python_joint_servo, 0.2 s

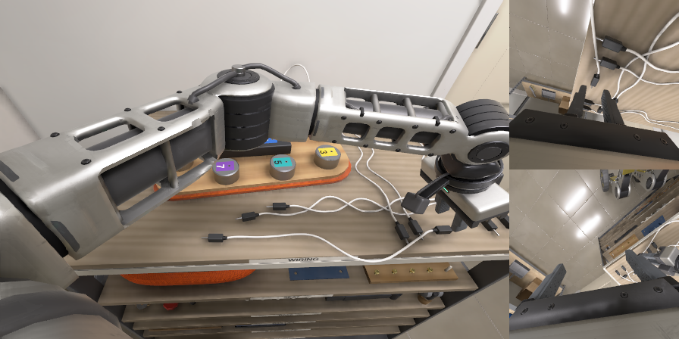R joints -6 115 28 105 -60 101 -154, 343 -381 292, 0 0 -100, 0 100 0, 110. L joints 86 -6 -91 68 77 -64 21, 491 -172 75, 24 -34 -91, 82 58 0, 29. Torso joints 347. Base. Head 26 43. Camera 114 36 424, 65 32 -69, 44 -90 0
right.servo_j([-0.111, 2.015, 0.484, 1.831, -1.041, 1.771, -2.692])
right.gripper.move(0.110)
left.servo_j([1.493, -0.106, -1.591, 1.186, 1.350, -1.124, 0.375])
left.gripper.move(0.029)
torso.move(0.347)
base.move(0.000, 0.000, 0.000)
head.move(0.454, 0.759)

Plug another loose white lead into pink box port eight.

right.servo_j([-0.112, 2.017, 0.485, 1.831, -1.040, 1.770, -2.691])
left.servo_j([1.471, -0.067, -1.596, 1.241, 1.303, -1.056, 0.388])
left.gripper.move(0.024)
